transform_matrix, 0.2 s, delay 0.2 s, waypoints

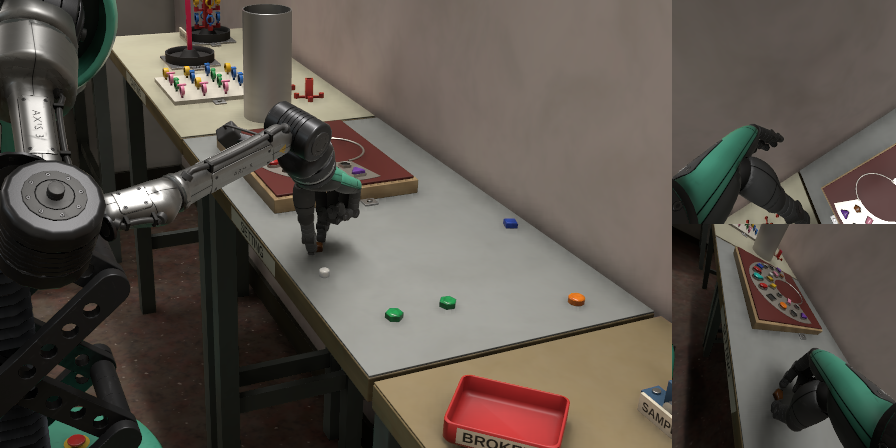R 393 -259 18, 2 1 -100, 69 73 2, 11, tips 15 28 124, 15 65 125, 7 44 74, -10 40 66, -21 39 60. L 587 119 371, 0 0 -100, -100 0 0, 96, tips 15 12 123, 21 -106 124, 4 -106 125, -13 -107 122, -28 -104 102. Base. Camera -35 -1288 563, 37 83 -42, 92 -39 3
right matrix: -0.725 0.688 0.015 0.393 0.688 0.725 0.012 -0.259 -0.003 0.019 -1.000 0.018; gripper: 0.011; thumb: 0.015 0.028 0.124; index: 0.015 0.065 0.125; middle: 0.007 0.044 0.074; ring: -0.010 0.040 0.066; little: -0.021 0.039 0.060
left matrix: 0.000 -1.000 -0.001 0.587 -1.000 0.000 0.000 0.119 0.000 0.001 -1.000 0.371; gripper: 0.096; thumb: 0.015 0.012 0.123; index: 0.021 -0.106 0.124; middle: 0.004 -0.106 0.125; ring: -0.013 -0.107 0.122; little: -0.028 -0.104 0.102
base: 0.000 0.000 0.000

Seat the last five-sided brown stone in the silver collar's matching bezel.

right matrix: -0.732 0.681 0.022 0.393 0.682 0.731 0.015 -0.259 -0.006 0.026 -1.000 0.015; gripper: 0.003; thumb: 0.015 0.033 0.124; index: 0.016 0.056 0.126; middle: 0.006 0.044 0.074
left matrix: 0.000 -1.000 0.000 0.587 -1.000 0.000 0.000 0.119 0.000 0.000 -1.000 0.370
base: 0.000 -0.001 0.000
